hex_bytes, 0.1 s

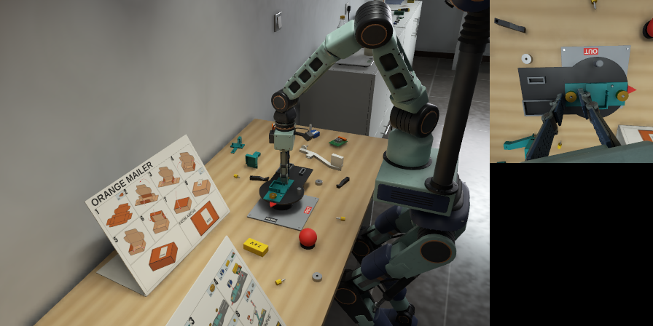R 104 777 1241, 0 100 0, -20 0 -98, 32. Base. Camera 865, -2 50 86, 100 4 0

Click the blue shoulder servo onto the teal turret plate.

7FF7FA7BA8008007F2C40800800800
